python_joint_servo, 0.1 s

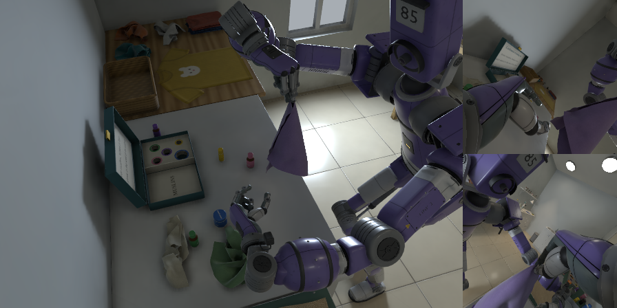R joints 124 21 -45 71 130 -101 -44, 451 -14 443, -16 31 -94, -44 83 34, 0, tips 14 41 124, 17 52 126, 6 45 63, -10 43 56. L joints 88 22 -27 46 122 -94 4, 567 84 225, -69 -72 -9, -72 69 -1, 23, tips 15 -20 124, 15 -73 125, 6 -43 74, -10 -40 66. Torso joints 371. Base. Camera 745 625 971, -14 -68 -72, -97 26 -5
right.servo_j([2.170, 0.361, -0.785, 1.238, 2.270, -1.769, -0.766])
right.gripper.move(0.000)
right.move_thumb(0.014, 0.041, 0.124)
right.move_index(0.017, 0.052, 0.126)
right.move_middle(0.006, 0.045, 0.063)
right.move_ring(-0.010, 0.043, 0.056)
left.servo_j([1.531, 0.380, -0.478, 0.809, 2.121, -1.645, 0.064])
left.gripper.move(0.023)
left.move_thumb(0.015, -0.020, 0.124)
left.move_index(0.015, -0.073, 0.125)
left.move_middle(0.006, -0.043, 0.074)
left.move_ring(-0.010, -0.040, 0.066)
torso.move(0.371)
base.move(0.000, 0.000, 0.000)

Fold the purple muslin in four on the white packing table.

right.gripper.move(0.001)
right.move_thumb(0.016, 0.050, 0.121)
right.move_index(0.018, 0.042, 0.122)
right.move_middle(0.006, 0.044, 0.063)
right.move_ring(-0.010, 0.042, 0.056)
left.gripper.move(0.024)
left.move_index(0.015, -0.074, 0.125)
